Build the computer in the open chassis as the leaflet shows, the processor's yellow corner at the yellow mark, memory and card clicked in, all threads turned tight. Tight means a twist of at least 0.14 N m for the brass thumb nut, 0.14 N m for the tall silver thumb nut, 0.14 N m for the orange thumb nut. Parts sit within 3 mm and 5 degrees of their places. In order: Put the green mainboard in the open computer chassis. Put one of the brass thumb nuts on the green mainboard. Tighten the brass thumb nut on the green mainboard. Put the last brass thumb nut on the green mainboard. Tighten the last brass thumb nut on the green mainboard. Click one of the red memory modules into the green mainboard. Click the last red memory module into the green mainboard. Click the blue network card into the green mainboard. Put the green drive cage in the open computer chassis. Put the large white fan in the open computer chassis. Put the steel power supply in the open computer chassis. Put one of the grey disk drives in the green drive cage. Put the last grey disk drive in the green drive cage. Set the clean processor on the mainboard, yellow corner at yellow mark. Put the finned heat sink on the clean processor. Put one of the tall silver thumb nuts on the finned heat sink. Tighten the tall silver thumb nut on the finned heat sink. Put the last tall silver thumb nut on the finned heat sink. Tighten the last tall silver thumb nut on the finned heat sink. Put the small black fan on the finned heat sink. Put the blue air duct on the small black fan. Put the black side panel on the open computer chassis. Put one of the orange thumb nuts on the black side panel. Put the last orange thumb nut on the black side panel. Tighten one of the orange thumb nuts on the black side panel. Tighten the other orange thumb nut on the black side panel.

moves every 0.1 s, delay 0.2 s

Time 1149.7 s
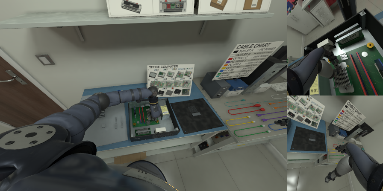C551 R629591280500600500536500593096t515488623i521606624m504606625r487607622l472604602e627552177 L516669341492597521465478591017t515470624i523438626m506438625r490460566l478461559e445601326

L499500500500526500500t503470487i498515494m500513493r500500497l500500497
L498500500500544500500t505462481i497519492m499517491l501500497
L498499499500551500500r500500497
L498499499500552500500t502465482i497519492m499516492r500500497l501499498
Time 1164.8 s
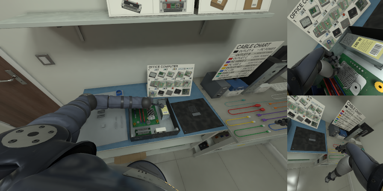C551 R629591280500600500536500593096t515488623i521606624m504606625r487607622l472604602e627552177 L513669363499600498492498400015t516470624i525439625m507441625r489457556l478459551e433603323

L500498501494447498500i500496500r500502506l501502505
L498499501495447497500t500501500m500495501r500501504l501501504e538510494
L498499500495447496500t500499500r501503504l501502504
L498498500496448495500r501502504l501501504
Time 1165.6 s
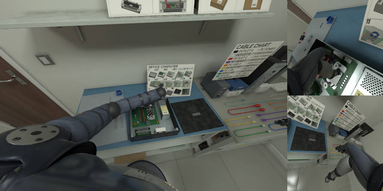C551 R629591280500600500536500593096t515488623i521606624m504606625r487607622l472604602e627552177 L512668363518598494594481470024t516473625i524434625m507433626r490460565l479461559e458611318

hold
L500500500
hold
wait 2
Lt499495500i499505500m500506500
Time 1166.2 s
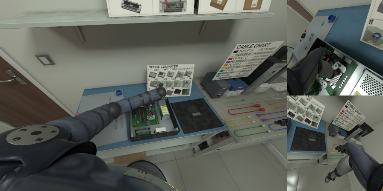C551 R629591280500600500536500593096t515488623i521606624m504606625r487607622l472604602e627552177 L513668363518598494594481471024t516473625i524434625m507433626r490460566l478461559e459611318

hold
Lt500495500i500505500m500506500
L500499500500504500500t500496499i500501500m500502499
L500499501500525499500t502484494i499506497m499507496r500500498l501499498e482496506
L500500502500547500500t503474490i498510496m499512494r500500497
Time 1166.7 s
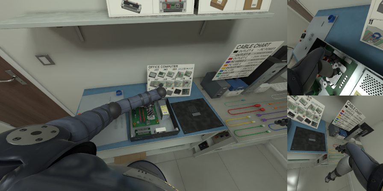C551 R629591280500600500536500593096t515488623i521606624m504606625r487607622l472604602e627552177 L513668363518598494593481469016t515469625i524439625m507438626r490460566l478461559e458611318

L500500501503557503500t502475490i498510496m499513494l501500497
L500499501506560504500t502468485i498513495m499516492r500500497l501500498e462488509
L500499500508560503500t501468484r500500497l500500498
L500499500508559502500t500468484i498514494m499516492l500500498e457481507
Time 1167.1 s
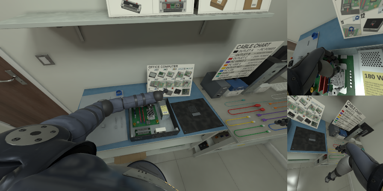C551 R629591280500600500536500593096t515488623i521606624m504606625r487607622l472604602e627552177 L513668363506599488544486411010t518466624i523441624m506440625r490460563l479461556e444607322

L499499501501558501500t499470486i498514495m500515493r500500497l500500498
L499500503493556502500t497474489i498512496m501514494l500499498e475469515
L500499504491552503500t496477490i498511496m501513493r500499497l500499498
L500500503492548504500t495480492i498509497m500511495l500499498
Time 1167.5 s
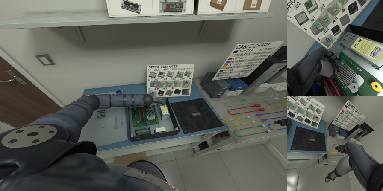C551 R629591280500600500536500593096t515488623i521606624m504606625r487607622l472604602e627552177 L513668362494599489461487409008t519464623i524442624m505440625r490460559l479460554e430597326

L500500502495545503500t493484494i499505498m500508496r500499498l500499498
L500499502499544501500t493486495m501507497r500499498
L499499501500543498500t493487495i499503499m501506497l500499499
L499499502501533497500t493487495r500499499e503493504
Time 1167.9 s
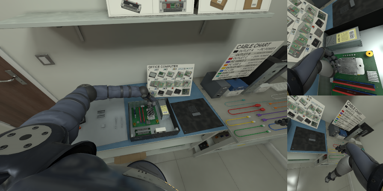C551 R629591280500600500536500593096t515488623i521606624m504606625r487607622l472604602e627552177 L513668362481598490413478456010t518466624i524443624m505440625r490459557l478459551e430590330

L500499503501516498500t494485495m500508497r500498499
L500500502500505500500t495482493i499507497m500509496
Lt495479492i499509497m499510496
Li499508497
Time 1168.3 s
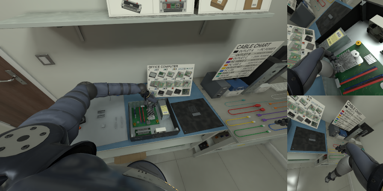C551 R629591280500600500536500593096t515488623i521606624m504606625r487607622l472604602e627552177 L513668362481598497403481483012t517467624i523441625m506440625r490457556l478458551e431588331

Lt497489497i500504499m500505498
Lt500501500i500499500m501500500
L500500502500491501500t500502500i500498500m501498500e499503498
L500500502499473503500t499503500i500497500m500497500
L499500502499461503500t499503500i500496500m500496500
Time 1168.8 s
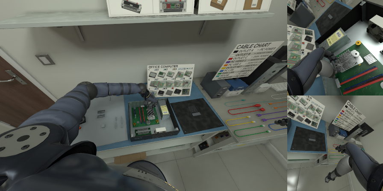C551 R629591280500600500536500593096t515488623i521606624m504606625r487607622l472604602e627552177 L513668362481598495404481478015t518469625i523440625m507439625r490457555l478458551e431589331

L499500502501457500500
L498500501504455497500i500498500
L498500499506453495500t499501500m500499500r500502502l500501501
L499500498509451495500t499501500r500502503l500500503
